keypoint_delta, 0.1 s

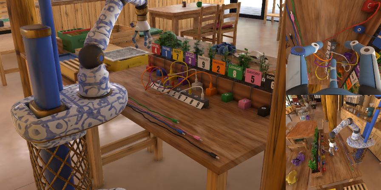R -13 451 1882, 2 100 -1, 97 -2 25, 64, tips 0 -40 146, 35 20 146, -35 20 147. Base. Camera 1505, -2 38 93, 100 4 0

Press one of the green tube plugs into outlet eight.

R442506507489500516503502480t500499500i500500500m500500500 B500500500
